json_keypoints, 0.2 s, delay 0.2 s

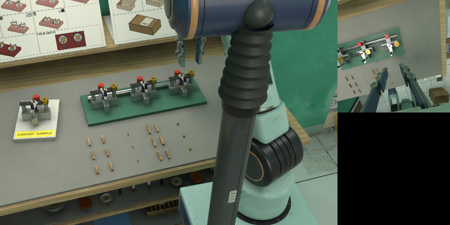R 505 26 195, -10 0 -99, 7 -100 0, 40. Camera -565 379 979, 72 -20 -66, -24 -97 2
{"arm": {"points": [517.4, 26.3, 313.9, 503.3, 55.7, 194.6, 507.4, -4.1, 194.4]}}

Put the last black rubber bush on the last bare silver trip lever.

{"arm": {"points": [478.1, 23.9, 329.8, 475.3, 53.6, 209.8, 479.4, -6.2, 209.9]}}
